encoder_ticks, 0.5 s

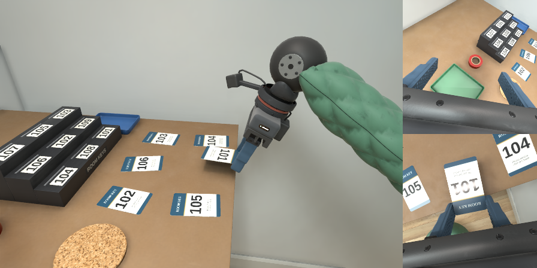R joints 1 1 -3 119 13 -100 -18, 643 -183 32, 32 20 -92, 44 -90 -5, 53. L joints 49 70 -67 121 39 -38 -142, 745 320 211, 71 -34 -62, -46 -89 -4, 110. Torso joints 776. Camera 410 195 338, 58 -64 -50, -75 -67 -1
2065,2064,2018,3402,2192,911,1842,53,2611,2847,1281,3427,2493,1614,433,110,776

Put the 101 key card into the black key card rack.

2108,1990,2056,3399,2135,858,1989,50,2611,2847,1281,3428,2492,1613,434,110,776
